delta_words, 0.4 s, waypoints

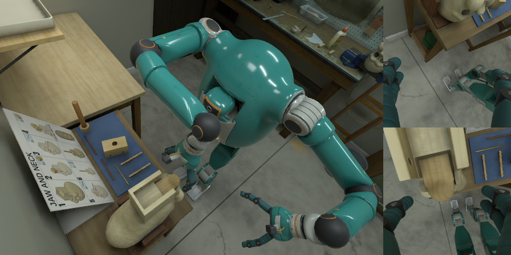R 70 612 252, -18 98 -11, -52 0 86, 100, tips 0 -59 145, 12 57 147, -12 58 147. L 312 654 129, -55 80 24, -8 -33 94, 126, tips 0 75 145, 12 -74 147, -12 -74 147. Base. Camera 1620, 16 80 57, 98 -20 0

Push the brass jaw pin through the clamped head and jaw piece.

R left 26 up 11 away 52 tipnear 1 cw 16 tipright 4 close 27t500511500i500481493m500481494 L right 0 B500500500
